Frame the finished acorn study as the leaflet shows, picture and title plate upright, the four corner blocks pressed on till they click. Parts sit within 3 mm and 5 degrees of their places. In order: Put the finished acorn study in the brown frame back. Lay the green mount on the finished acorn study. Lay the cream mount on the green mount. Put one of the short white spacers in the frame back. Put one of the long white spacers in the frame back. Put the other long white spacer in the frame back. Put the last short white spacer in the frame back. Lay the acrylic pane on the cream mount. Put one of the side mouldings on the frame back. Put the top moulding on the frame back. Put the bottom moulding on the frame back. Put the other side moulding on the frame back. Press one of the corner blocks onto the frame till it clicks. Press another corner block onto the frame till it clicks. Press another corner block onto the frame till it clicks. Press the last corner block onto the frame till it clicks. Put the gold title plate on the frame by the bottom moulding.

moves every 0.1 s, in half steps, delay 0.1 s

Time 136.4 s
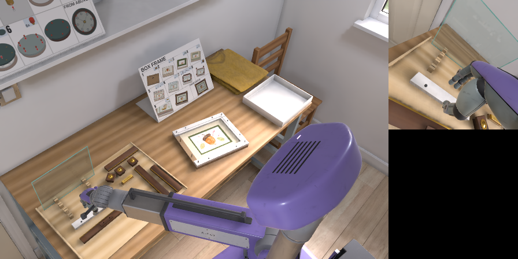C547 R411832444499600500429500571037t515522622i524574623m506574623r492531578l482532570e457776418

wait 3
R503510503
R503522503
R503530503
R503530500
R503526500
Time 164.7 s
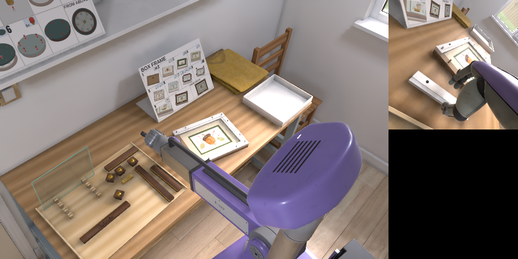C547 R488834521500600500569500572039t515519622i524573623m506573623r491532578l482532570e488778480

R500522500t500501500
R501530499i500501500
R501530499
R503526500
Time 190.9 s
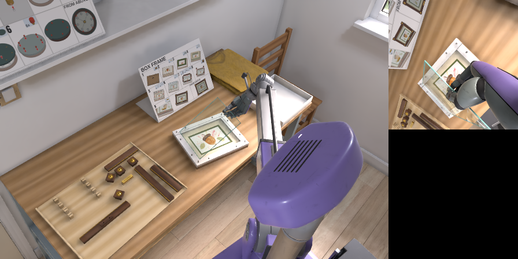C547 R551803563415531457515592537000t515542622i521554621m504552623r487548619l472550606e589761546

R497502495
R498504496
R500506497
R500506497
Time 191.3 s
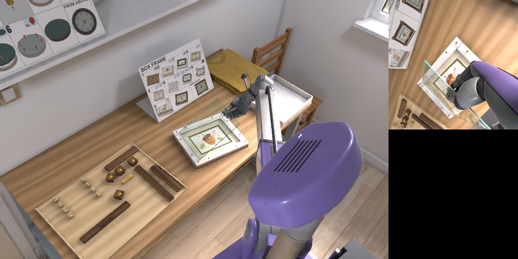C547 R551804563415531457515592537000t515542622i521554621m504552623r487548619l472550606e589762546

R503510500
R506514502
R509516505497502500500
R509518505
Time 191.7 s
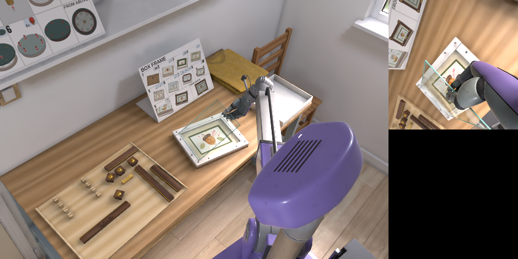C547 R552807563415531457515592537000t515542622i521554621m504552623r488548619l472550606e589764546

R506514502
R503506500499500499500
hold
hold
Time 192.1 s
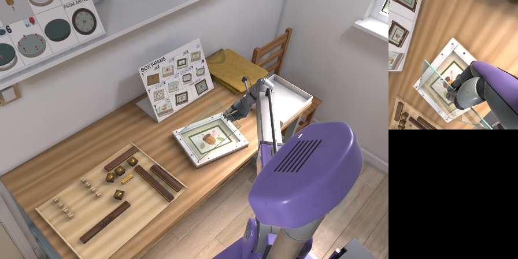C547 R553809564415531457515592535000t515542622i521554621m504552623r487548619l472550606e590766547

R507504501504502487500t501529484i499485494m500493497r501498499
R514512505506502476500t500510496i500495498m500498499r500499500
R516516506505504470500t500499500i501500500m501500500r500500499
R515520508505504470500i501500500m501500500r500500499l500501500
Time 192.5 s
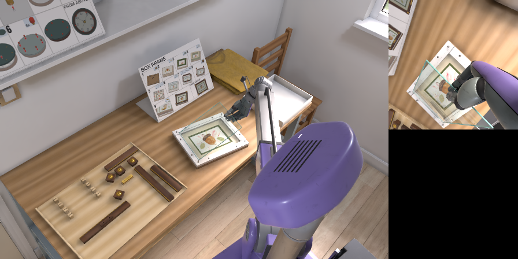C547 R555811565418540459525589537000t515542622i519555621m503553623r487549620l472550606e589765547

R513520506505504467500t500499499i501500500m500501499r500500499l500502500
R512522505505504467500t500500499i500501500r500501500
R506524502505504467500t500498500i500503501m500503500r500502500l500504501
R500528500507504468500t500494500i500506502m500507500r500508500l500507501
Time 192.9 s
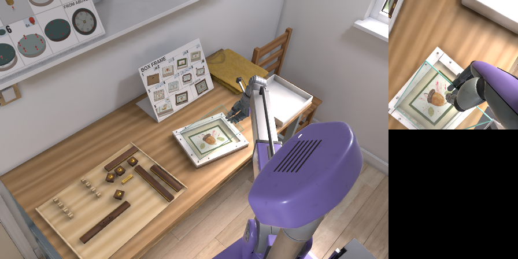C547 R558817567428559463545580540001t515539622i521556621m504554623r487551619l472552607e583763546

R496530499507504468500t500490499i500509501m500510500r501512500l500516501
R496532496505504467500t500487499i500510501m500511500r501513500l502516500
R493532496505504467500i500512501m500510500r500513500l503518499
R494532498505502470500i501512500r500508500l502506499
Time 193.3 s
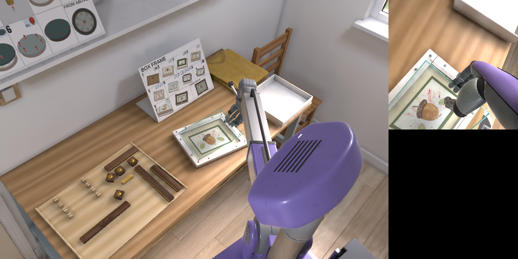C547 R558824567442575468563566541024t515528621i521568623m504565623r488564619l472569608e573765544

R501530501505502480500t500499500i501509499l500502500
R513526506t500500501l499498500
R519516509i500498499
R519504509i500494500
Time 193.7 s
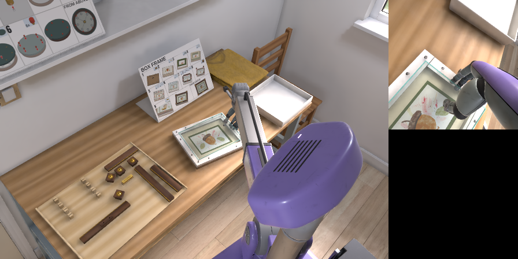C547 R559831568451582470570557542034t515525622i521577623m504570623r488571620l473573608e567770543

R519498509i500495500
R519496509i500496500
R520492510
R522486511
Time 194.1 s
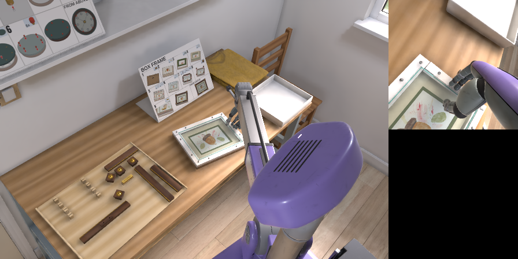C547 R563831571451582470570557542031t515525622i521571623m504570623r488571619l473572608e570770545

R520472510
R515458508
R509444502
R506440500
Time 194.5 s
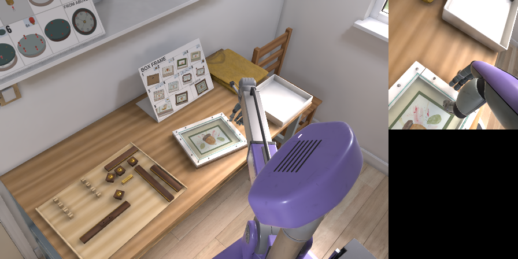C547 R566825573451582470570557542030t515525622i521570623m504570623r488571619l473572608e573766547

R503458500
hold
hold
hold
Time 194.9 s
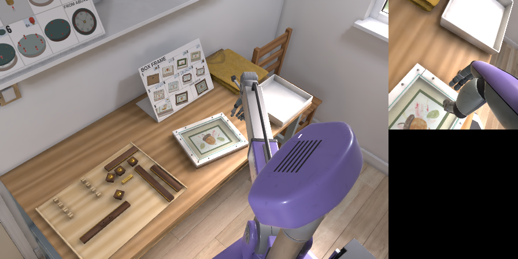C547 R567818573451582470570557542030t515525622i521570623m504570623r488571619l473572608e574759548

hold
Rt500499500i500502500
Rt500492501i500510501m500506501r500496499l500499500
Rt500480502i501522499m501517502r501483492l502488499
Rt500471501i502528497m502528501r502467475l505474490
Rt501476499i502523495m502528499r503468466l508466475
Rt500483498m502519498r503479468l507473469
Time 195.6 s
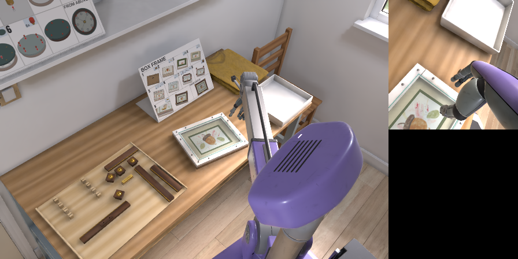C547 R567818573451582470570557542066t515507624i522590623m505586625r489553611l475560606e574759548

Rr501492485
Rm500503499r501497495l502497487
Rr500499497l502499494
R490498494t500503500i500497501m500497500r500500496l502499495
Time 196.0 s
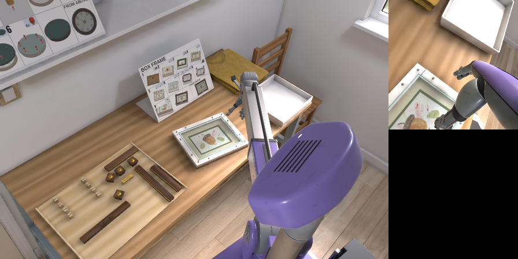C547 R567818573451582470570557542093t515491622i523603619m507605623r491532582l480534576e574759548

R471498488501498496500t500507500i500494502m500493500
R442498475502496491500t500510499i500491502m500490500r500500498
R413498463504494487500t500510500i500490503m500489500
R392498450505492486500t500510500i500491502m500489500
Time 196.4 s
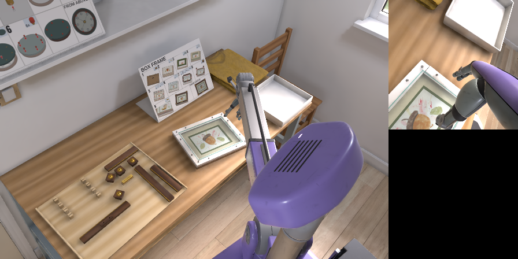C547 R561818571454583470571555543086t515497622i523598621m506598623r491532579l481532571e567759545

R380500439506490484500t500510500i500492501m500489500
R378500429507490483500t500509500i500491501m500489500
R378500423509490484500t500508500i500490500m500489500
R383500417509490484500t500507500i500490500m500489500
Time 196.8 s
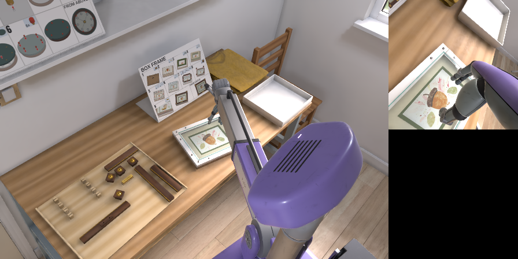C547 R538819559465589472574545550062t515509622i523586623m506585623r491532578l482532571e542759531

R386500412509490484500t500506500i500490500m500495500
R391500406512490484500t500506500i500497500m500496500
R396502400513490485500t500506500i500496500m500498500
R403502392513490485500t501504499i500495500m500494499r500499498l501500499
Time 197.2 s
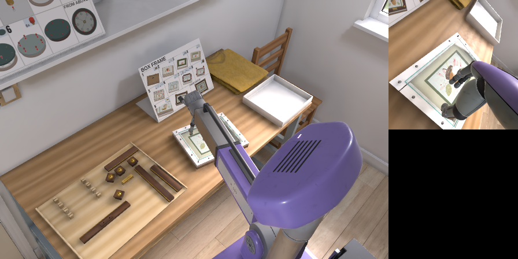C547 R515819541478595477575531558044t515517622i523575623m506576623r491532578l482532571e517761510

R410502388513488485500t500496500i500498500m500499500r500500499l501500500
R415502384516488485500t500498500
R422502380516488485500t500502500
R432504375518488486500t500504500
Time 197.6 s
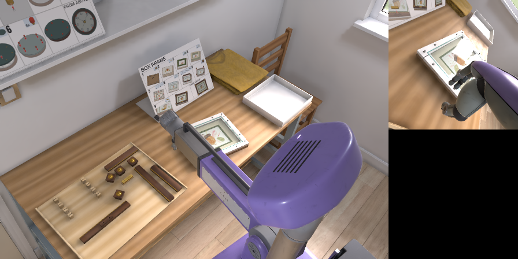C547 R497820519490599487573516567040t515517622i523573623m506573623r491531578l482532570e498763484

R442506376518490489500
R457520398515492492500
R475540432508494494500
R488552468503496497500
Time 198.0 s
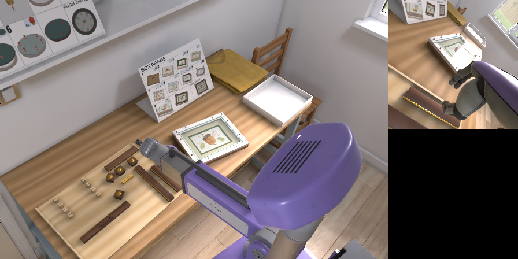C547 R485822495500600500569500573037t515521622i523573623m506573623r491531578l482532571e487768456

R497550489
R501536499
hold
hold
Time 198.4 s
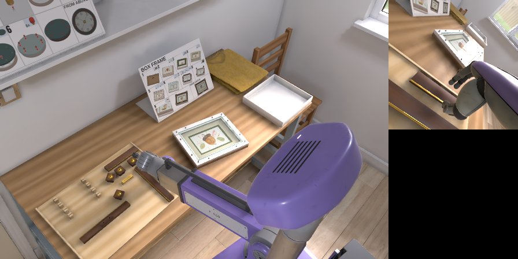C547 R484832491501600501567498574037t515521622i523573623m506573623r491531578l482532571e486776451

hold
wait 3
R503498503
hold
hold
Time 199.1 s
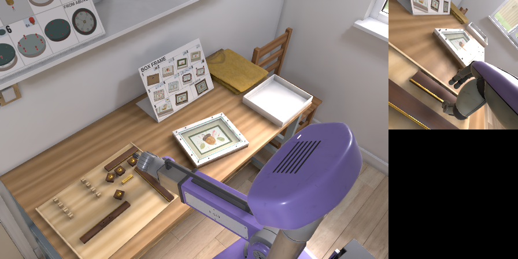C547 R484832491501600501567499574037t515521622i523573623m506573623r491531578l482532571e486776452

R503500500
hold
hold
R503506500496500504500
R503514500492500509500
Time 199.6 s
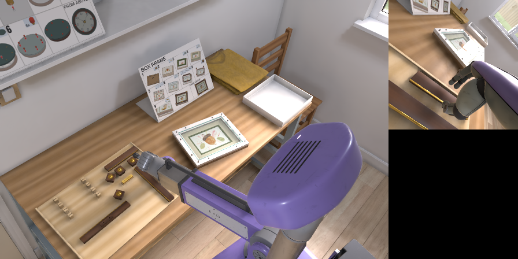C547 R484833491501600501567499574037t515521622i523573623m506573623r491531578l482532571e486777452

R503520500488500513500
R503522500487500512500
R503520500
R500514497497500503500
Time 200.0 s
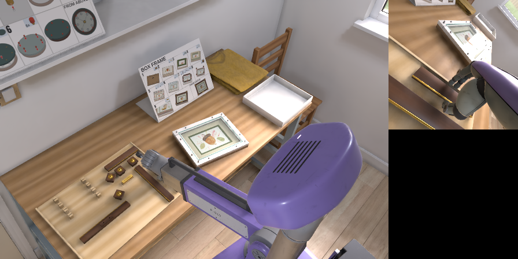C547 R484837491493600493567510574037t515521622i523573623m506573623r491531578l482532571e489778455

R497506495
R494500492
R495490493
R500484497
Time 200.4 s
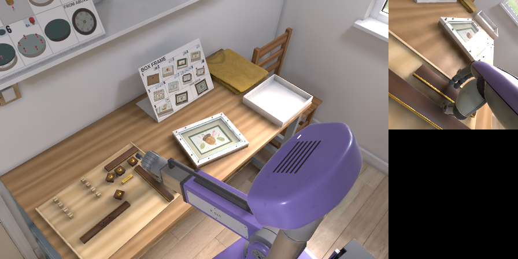C547 R483838490493599492567511573037t515521622i523574623m506574623r491531578l482532571e489779455

R501484501505500494500
R503490503511500488500
R501496501513500488500
R503498500511500491500
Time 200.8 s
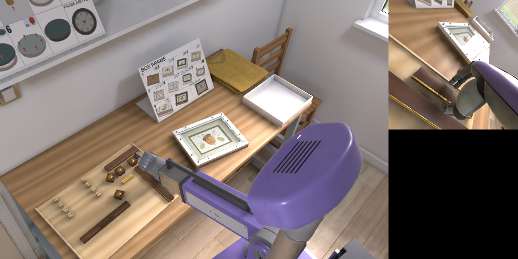C547 R483836490498600497567504574037t515521622i523574623m506574623r491531578l482532571e487778453

R503498500507500495500
hold
hold
hold
R503510500
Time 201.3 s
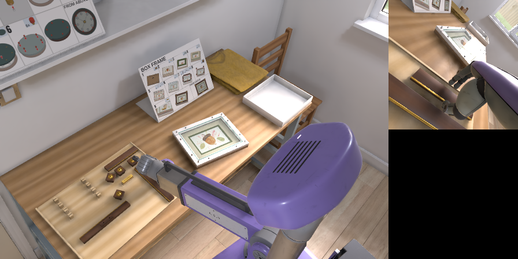C547 R483836491501600501567499574037t515521622i523574623m506574623r491531578l482532571e485780451

R503520500500502500500
R501526501
R500522500
R500512500
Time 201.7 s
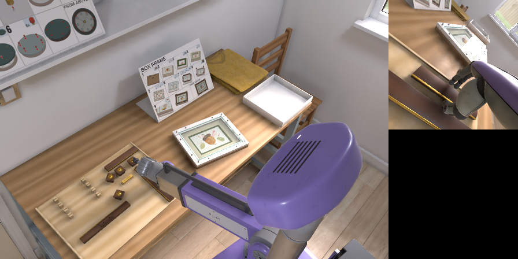C547 R483841491501600501568498573036t515523622i523574623m506574623r491531578l482532571e485783451

R501504499
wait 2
Rt499497500
R501502501501500499500t499502500i500495500m500496500
Rt500503500i500494500m500495500
Ri500494500m500495500
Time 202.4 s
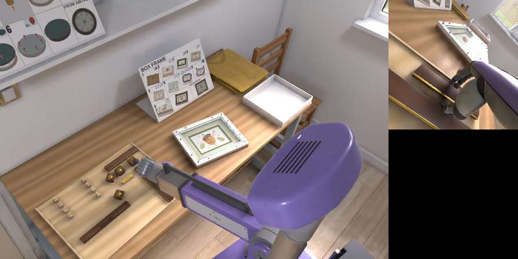C547 R483841491500600501568499573035t515523621i523573623m506573623r491531578l482532571e485784451

Rt500504500i500494500m500495500
Ri500494499m500495500
Rt500504500i500498500m500495500
Rt500501500i500497500m500499500
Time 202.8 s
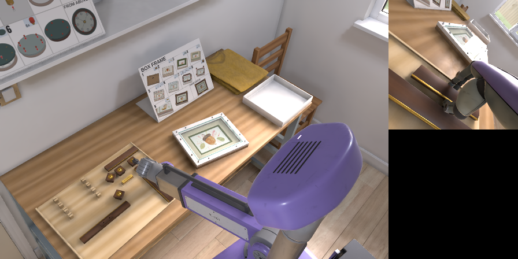C547 R483841491501600502568498573028t515524622i524566623m506567623r491531578l482532571e485784451

Rt500506499i500495500m500498499r500499499l501500499
Rt501511498i499493499m500496498r500499496l501499497
Rt501514497i499493499m500495498l502499496
R503492500t501513497r500499496l502499496
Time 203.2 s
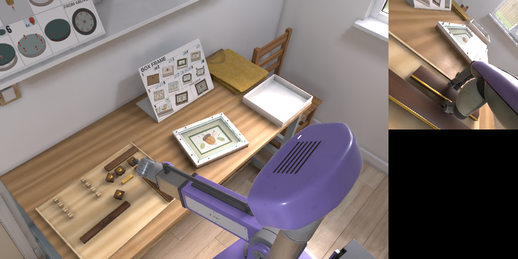C547 R483841491501600502568498573027t515523622i524564623m506565623r492531577l482532569e485784451

R503472500t501514496i499493498m500494498r500499496l502500496
R503440503t502514496r500499496l501499496
R503410505r500499496l501499496
R517410529500504500500r500499496l501500496
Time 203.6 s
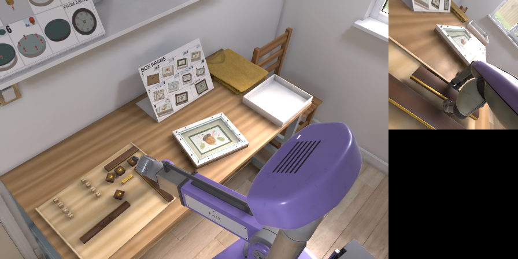C547 R483835491501600502568498573025t515524622i524564623m507565623r492530573l483531564e485779451

R539434570500508500500i499492499r500499496l501500497
R558464603500510500500r500499496l501500497
R570486616500510500500r500499496l500500498
R578496617500510500500
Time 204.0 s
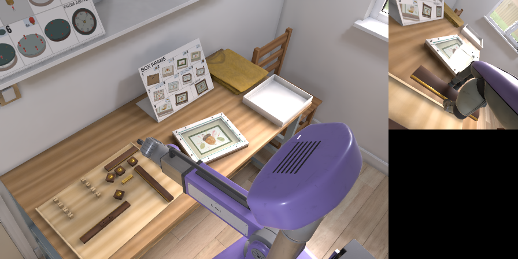C547 R489821503501600501571498570025t515525622i524565623m507565623r492529568l484530559e489768462

R586500614501510499500r500500497l500501499
R591500608503510500500
R597498605503510500500
R601498600501510499500r500501498
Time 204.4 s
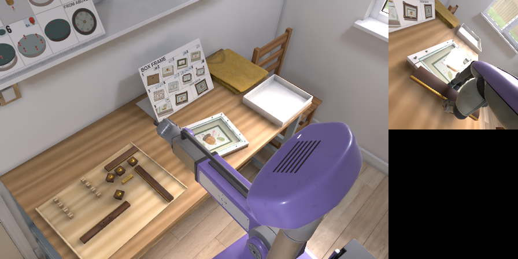C547 R506821526501600501576499565025t515524622i524564623m507565623r492528565l483531557e500767484

R606498594501510499500
R610500590501510501500
R614500586501510501500
R618498581501510499500
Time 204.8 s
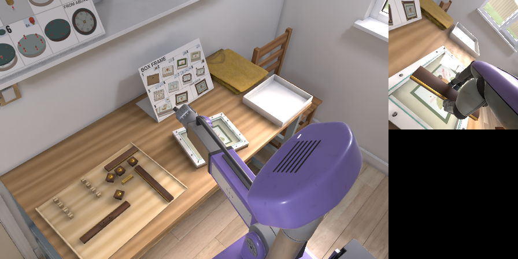C547 R526821546501600500580499560025t515524622i524564623m507565623r492529565l483531557e516768503

R619498574501508499500
R620500567501508499500
R621502562503508500500
R606510549503508500500
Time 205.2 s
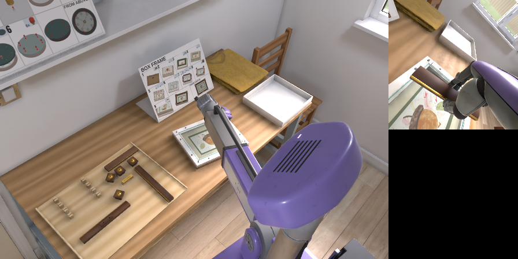C547 R550821562501600500584499555025t515524622i524564623m507565623r492529565l483531557e535768519

R577528534501506499500
R543540517501504499500
R519544506
R506532500
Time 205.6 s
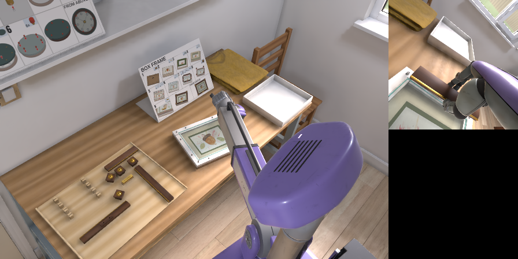C547 R566826570501600500586499551025t515524622i524564623m507565623r492529565l483531557e548772528

R500514497
hold
hold
hold
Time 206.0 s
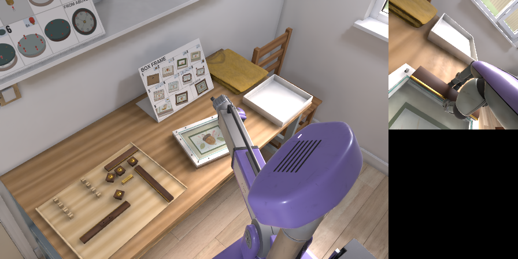C547 R567830570501600501586498551025t515524622i524564623m507565623r492529565l483531557e548776528

hold
hold
hold
R500498497
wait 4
R501500499503504500500
R501502499504504501500
R501504499
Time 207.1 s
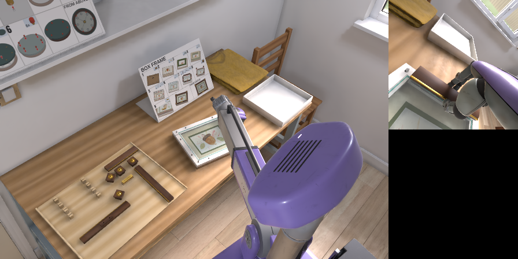C547 R567831570501600502587498550025t515524622i524564623m507565623r492529565l483531557e548776528

R501506499
R501508499
R500508497
R500506497
